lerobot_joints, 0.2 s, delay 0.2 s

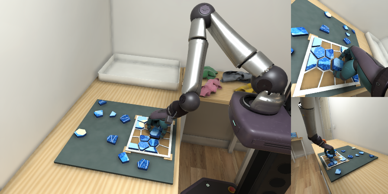R joints 31 60 50 130 51 -64 -44, 446 43 46, 2 -1 -100, 92 -39 2, 27, tips 15 17 124, 15 75 126, 6 43 68, -10 41 60, -21 40 55. Torso joints 723. Base. Camera 401 736 659, 12 -84 -53, -98 -18 5
{"j1.pos": 31.4, "j2.pos": 60.5, "j3.pos": 50.4, "j4.pos": 130.3, "j5.pos": 51.4, "j6.pos": -64.3, "j7.pos": -44.4, "grip.pos": 28, "thumb_x.pos": 15.2, "thumb_y.pos": 17.2, "thumb_z.pos": 124.1, "index_x.pos": 15.3, "index_y.pos": 75.3, "index_z.pos": 125.7, "middle_x.pos": 6.4, "middle_y.pos": 43.4, "middle_z.pos": 68.0, "ring_x.pos": -9.9, "ring_y.pos": 40.9, "ring_z.pos": 59.9, "little_x.pos": -21.5, "little_y.pos": 40.4, "little_z.pos": 54.7, "t1.pos": 722.8, "forward.pos": 0.0, "left.pos": 0.0, "turn_left.pos": 0.0}

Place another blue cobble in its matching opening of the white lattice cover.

{"j1.pos": 30.5, "j2.pos": 62.1, "j3.pos": 49.2, "j4.pos": 129.6, "j5.pos": 50.0, "j6.pos": -64.8, "j7.pos": -43.6, "grip.pos": 13, "thumb_x.pos": 15.8, "thumb_y.pos": 21.8, "thumb_z.pos": 123.7, "index_x.pos": 15.8, "index_y.pos": 70.6, "index_z.pos": 125.2, "middle_x.pos": 6.3, "middle_y.pos": 43.4, "middle_z.pos": 68.6, "ring_x.pos": -9.9, "ring_y.pos": 41.1, "ring_z.pos": 59.6, "little_x.pos": -21.3, "little_y.pos": 40.1, "little_z.pos": 55.2, "t1.pos": 722.8, "forward.pos": -0.2, "left.pos": -0.2, "turn_left.pos": 0.0}
